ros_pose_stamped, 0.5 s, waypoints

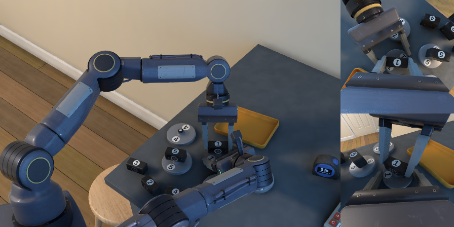R 586 247 888, -25 82 -52, 96 30 0, 89. L 582 256 924, -16 -48 -87, -95 31 0, 59. Camera 356 -824 2162, 7 71 -70, 97 -20 -11
right_pose: {position: {x: 0.5855, y: 0.2468, z: 0.8881}, orientation: {x: -0.517, y: -0.701, z: -0.290, w: 0.396}}
right_gripper: {position: 0.0885}
left_pose: {position: {x: 0.5823, y: 0.2563, z: 0.9238}, orientation: {x: 0.567, y: -0.782, z: 0.152, w: 0.211}}
left_gripper: {position: 0.0592}

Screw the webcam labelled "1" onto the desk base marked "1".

right_pose: {position: {x: 0.5853, y: 0.2452, z: 0.8877}, orientation: {x: -0.516, y: -0.703, z: -0.290, w: 0.394}}
right_gripper: {position: 0.0726}
left_pose: {position: {x: 0.5844, y: 0.2572, z: 0.9227}, orientation: {x: 0.397, y: -0.880, z: 0.105, w: 0.238}}
left_gripper: {position: 0.0472}
